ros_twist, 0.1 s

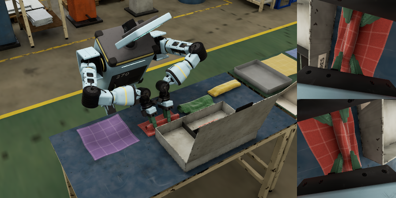R 508 -56 23, 42 9 -90, 91 0 42, 24. L 508 43 23, 42 -8 -90, -91 1 -42, 24. Base. Camera 1678 -792 1272, -68 41 -61, 52 85 -1

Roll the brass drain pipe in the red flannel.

right_twist: {linear: {x: 0.000, y: 0.000, z: 0.000}, angular: {x: 0.00, y: 0.00, z: 0.00}}
right_gripper: {position: 0.015}
left_twist: {linear: {x: 0.000, y: 0.000, z: 0.000}, angular: {x: 0.00, y: -0.01, z: -0.03}}
left_gripper: {position: 0.018}
cmd_vel: {linear: {x: 0.000, y: 0.000}, angular: {z: 0.00}}
